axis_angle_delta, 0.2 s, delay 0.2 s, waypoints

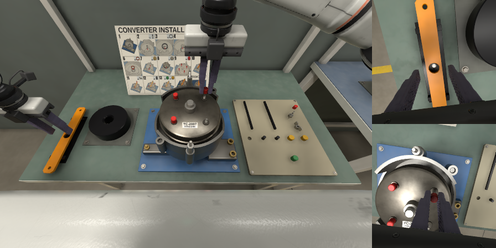R 463 -62 218, 0 0 -100, -1 -100 0, 15. L 411 497 49, 0 0 -100, 0 -100 0, 61. Base. Head 0 57. Camera 140 0 519, 54 0 -84, 0 -100 0

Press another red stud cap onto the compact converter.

right position: 0.1 0.0 -1.7; rotation: -0.45 -0.32 0.83 0.5; gripper: 0.7
left position: 0.0 0.0 0.0
base: 0.1 0.0 0.0
head: 0.1 0.0
